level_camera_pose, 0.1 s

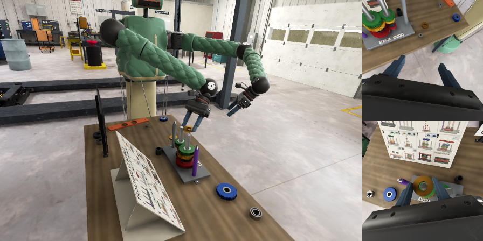R 62 411 795, -40 79 -47, -76 1 65, 51. L 296 403 999, -60 79 14, 23 -1 97, 85. Base. Camera 1395, 3 43 90, 100 -6 0
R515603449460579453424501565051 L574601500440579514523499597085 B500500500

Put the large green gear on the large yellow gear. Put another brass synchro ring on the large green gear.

R516605449460579453424501565039 L574601500440579515523499597085
